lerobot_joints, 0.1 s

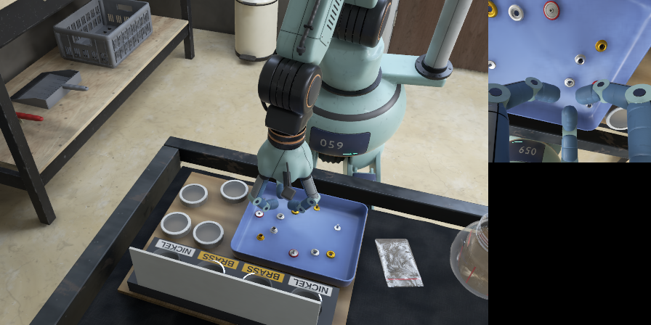R joints 16 13 118 6 37 91, 386 -114 48, 0 0 -100, -36 -93 0, 19, tips 0 -20 132, 14 8 131, -14 8 131. Torso joints 105. Base. Camera 982 -84 668, -74 -12 -66, -16 99 0
{"j1.pos": 16.2, "j2.pos": 13.3, "j3.pos": 117.5, "j4.pos": 6.0, "j5.pos": 37.3, "j6.pos": 90.8, "grip.pos": 13, "thumb_x.pos": 0.0, "thumb_y.pos": -20.0, "thumb_z.pos": 131.9, "index_x.pos": 13.9, "index_y.pos": 7.9, "index_z.pos": 131.4, "middle_x.pos": -13.9, "middle_y.pos": 8.0, "middle_z.pos": 131.3, "t1.pos": 105.2, "forward.pos": 0.0, "left.pos": 0.0, "turn_left.pos": 0.0}

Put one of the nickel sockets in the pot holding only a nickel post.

{"j1.pos": 16.2, "j2.pos": 13.9, "j3.pos": 117.7, "j4.pos": 6.1, "j5.pos": 36.5, "j6.pos": 84.7, "grip.pos": 13, "thumb_x.pos": 0.0, "thumb_y.pos": -19.0, "thumb_z.pos": 132.9, "index_x.pos": 15.9, "index_y.pos": 8.9, "index_z.pos": 132.4, "middle_x.pos": -15.9, "middle_y.pos": 9.0, "middle_z.pos": 132.3, "t1.pos": 105.2, "forward.pos": -0.1, "left.pos": -0.1, "turn_left.pos": 0.0}
